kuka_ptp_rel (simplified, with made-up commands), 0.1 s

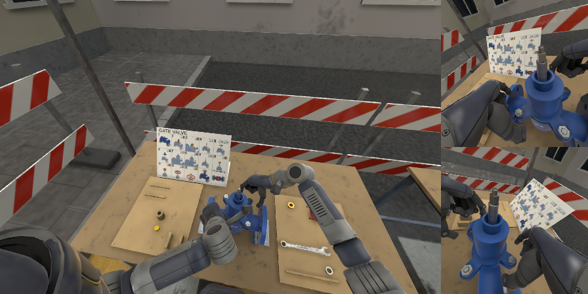R joints 34 37 -61 76 67 -72 -29, 475 -48 927, -29 20 -94, 56 83 0, 48, tips 15 3 124, 15 90 125, 7 43 75, -10 40 66, -22 40 59. L joints 65 13 -122 111 -29 -94 104, 377 51 932, 23 -25 -94, -73 -68 -1, 44, tips 15 -7 121, 15 -88 123, 6 -43 74, -10 -40 66, -22 -39 59. Torso joints 701. Base. Camera 114 13 1565, 70 12 -70, 17 -99 0

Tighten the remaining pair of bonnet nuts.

R: PTP_REL {A1 0.05, A2 -0.14, A3 -0.04, A4 -0.10, A5 -0.05, A6 0.10, A7 -0.17}
R: GRIP(31.6)
R: SET_thumb({thumb_x 0.6, thumb_y 3.5, thumb_z -5.0})
R: SET_index({index_x 0.5, index_y -3.2, index_z -4.3})
L: PTP_REL {A1 0.20, A2 0.53, A3 -0.44, A4 -0.24, A5 0.52, A6 0.39, A7 0.69}
L: GRIP(29.9)
L: SET_thumb({thumb_x 0.6, thumb_y -3.9, thumb_z -3.2})
L: SET_index({index_x 0.5, index_y 4.9, index_z -4.8})
